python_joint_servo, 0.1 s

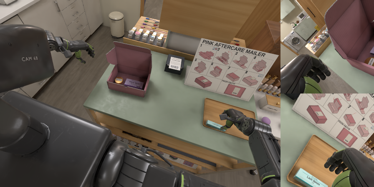R joints 14 95 -35 90 95 -31 0, 435 -564 933, 2 0 -100, 100 -5 2, 52, tips 15 13 124, 21 80 125, 4 80 125, -13 81 121, -28 83 109. L joints 35 54 -22 123 55 -76 22, 479 234 1034, 17 -7 -98, -92 36 -18, 42, tips 15 -19 124, 21 -76 125, 4 -75 125, -13 -75 122, -27 -78 110. Torso joints 456. Base. Camera 23 -218 1580, 53 15 -83, 35 -94 5
right.servo_j([0.238, 1.650, -0.607, 1.563, 1.659, -0.542, -0.007])
right.gripper.move(0.052)
right.move_thumb(0.015, 0.013, 0.124)
right.move_index(0.021, 0.080, 0.125)
right.move_middle(0.004, 0.080, 0.125)
right.move_ring(-0.013, 0.081, 0.121)
right.move_little(-0.028, 0.083, 0.109)
left.servo_j([0.606, 0.950, -0.385, 2.153, 0.955, -1.323, 0.392])
left.gripper.move(0.042)
left.move_thumb(0.015, -0.019, 0.124)
left.move_index(0.021, -0.076, 0.125)
left.move_middle(0.004, -0.075, 0.125)
left.move_ring(-0.013, -0.075, 0.122)
left.move_little(-0.027, -0.078, 0.110)
torso.move(0.456)
base.move(0.000, 0.000, 0.000)

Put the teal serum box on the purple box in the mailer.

right.servo_j([0.238, 1.648, -0.606, 1.564, 1.651, -0.544, -0.002])
left.move_thumb(0.015, -0.018, 0.124)
left.move_middle(0.004, -0.074, 0.126)
